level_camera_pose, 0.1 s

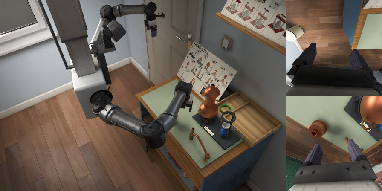R 152 1064 880, 3 100 8, 98 -1 -22, 73. L -12 925 1507, 0 100 0, 30 0 -95, 94. Base. Camera 2115, -6 73 68, 100 8 0
R538766470503600508598499478073 L497731627500600500530500405094 B500500500

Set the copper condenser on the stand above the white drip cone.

R531767475499600495599500487073
